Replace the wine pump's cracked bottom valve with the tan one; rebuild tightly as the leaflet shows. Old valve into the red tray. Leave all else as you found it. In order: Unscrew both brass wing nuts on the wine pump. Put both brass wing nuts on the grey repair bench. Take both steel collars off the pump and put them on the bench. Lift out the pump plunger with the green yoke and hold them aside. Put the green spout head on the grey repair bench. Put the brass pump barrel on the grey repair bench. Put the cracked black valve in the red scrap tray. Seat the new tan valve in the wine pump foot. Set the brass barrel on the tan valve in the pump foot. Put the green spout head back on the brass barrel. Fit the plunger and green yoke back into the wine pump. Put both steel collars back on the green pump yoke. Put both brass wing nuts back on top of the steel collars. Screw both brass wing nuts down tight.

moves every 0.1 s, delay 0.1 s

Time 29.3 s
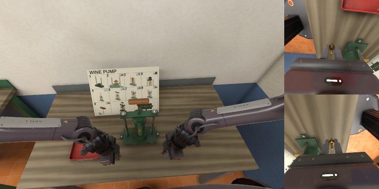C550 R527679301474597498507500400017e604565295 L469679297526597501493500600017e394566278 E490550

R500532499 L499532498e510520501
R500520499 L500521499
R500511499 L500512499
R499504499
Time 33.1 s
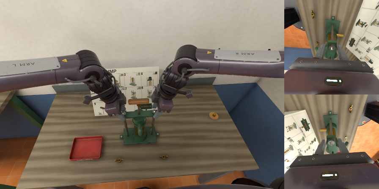C550 R513633332474597498507500400042e596546303 L478633329526597502493500600042e404542285 E490550

hold
hold
hold
hold
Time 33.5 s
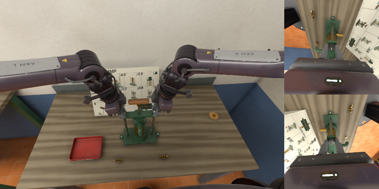C550 R513634332474597498507500400025e596546303 L478634329526597502493500600021e404542285 E490550

hold
hold
R500492499 L500492499500500500496
R500485497500500500496e500490499 L500485498500500500508
R500480490500500500508e503490497 L501480491
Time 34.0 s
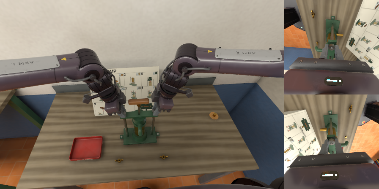C550 R513632332474597498507500400021e596546303 L478632329526597502493500600021e404541285 E490550

R500481480e506493495 L502480481
R500489463 L505488463
R500498454 L506497454
R501513455 L505512455
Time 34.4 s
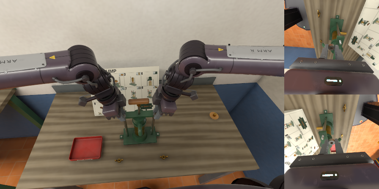C550 R513625321474597498507500400021e599542300 L480625319526597502493500600021e400538282 E490550

R500526461 L505526462e494512499
R500537472 L504538472
R500544482 L502545481
R500548487 L501548487
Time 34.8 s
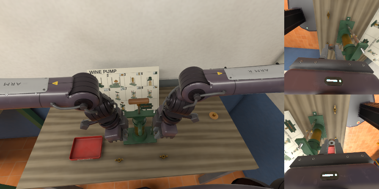C550 R513639307474597498507500400021e601548300 L482638304525597502493500600021e398544282 E490550

R500549490e492521506 L501548490e507527505
R500548491e490520506 L501548491e509526505
R500548491e490523505 L501548491e508528503
R500549491 L500549491e507530501
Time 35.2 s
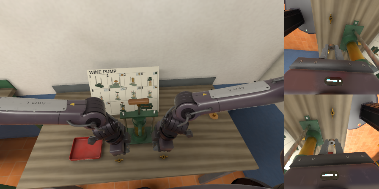C550 R513661302474597498507499400021e598558302 L482661300525597501493501600021e400556284 E490550

R500548493 L500549493e509531500
R500548495 L500549495e511529500
R500546496 L500547496e513527500
R500538498 L500538498e511523499
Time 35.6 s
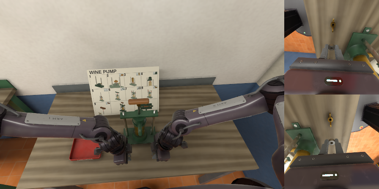C550 R513683300474597498507499400021e593570303 L483683298525597501493501600021e405570284 E490550

R500528499 L499528499e508517498
R500517499 L499518499e506511499
R500510499 L500510498e504506500
L500503499
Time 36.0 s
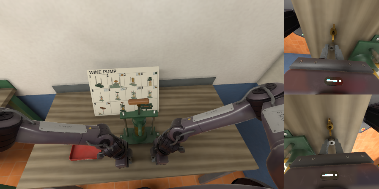C550 R513694299474597498507500400021e588577303 L483694297526597502493500600021e409578284 E490550

R500500500
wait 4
L500500500
hold
hold
hold
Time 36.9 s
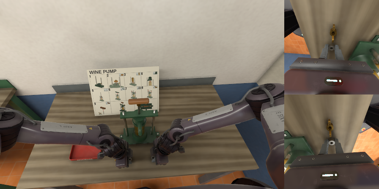C550 R513695300474597498507500400021e588577303 L483695298526597502493500600021e409578284 E490550

R500500499501500500521 L499500499500500500521
hold
hold
hold
hold
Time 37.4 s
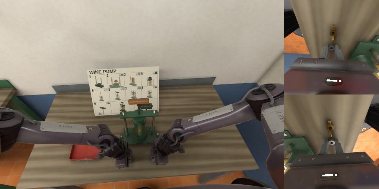C550 R513695300474597499507501400021e588577303 L482695297526597501493500600021e409578284 E490550

hold
hold
hold
R500496499 L500495499
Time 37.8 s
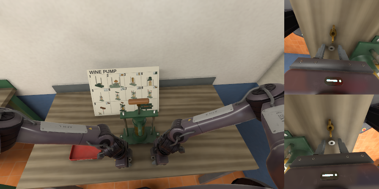C550 R513695300474597499507501400042e588577303 L482695297525597502493500600042e409578284 E490550

R500488499 L500488499500500501500
R501476500500498499538 L500476500500500502500
R504465500501494498500 L500462500500500503500
R509459500502490497500 L500453500500500504500e495472506
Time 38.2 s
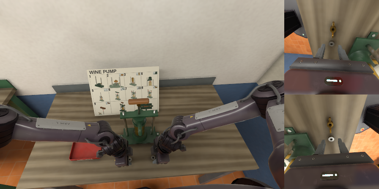C550 R514687299475597498510500400042e590574303 L482687297524597502493500600042e408575284 E490550

R514458500502485495500 L501450500500500504500e499470507
R517459500502483495500 L503449501500500504500e500469507
R517460500502483495500 L504449501499500504500e504470507
R517459500503482494500 L504448501499500504500e506470506
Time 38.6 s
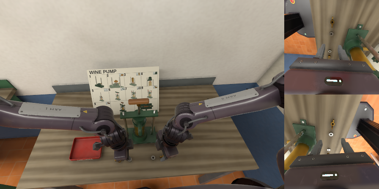C550 R520669300482598497532503405071e596562303 L483665298518598502493499600042e406562287 E490550

R516459500503482494500e505471499 L504449501499500505500e507470506
R516459500502483494500e501482500 L504449502499500505500e509470505
R517459501502483494500e506475494 L505449502499500504500e508469503
R517460501503483495500e506473493 L504449501500500504500e511468501
